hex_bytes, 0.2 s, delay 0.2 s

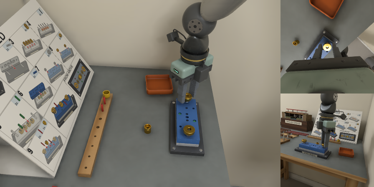R 133 466 548, 0 100 1, 80 0 60, 34. Base. Camera 532, 0 64 77, 100 0 0

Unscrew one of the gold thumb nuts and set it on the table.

8047FE8017F87FDDAFB17800800800
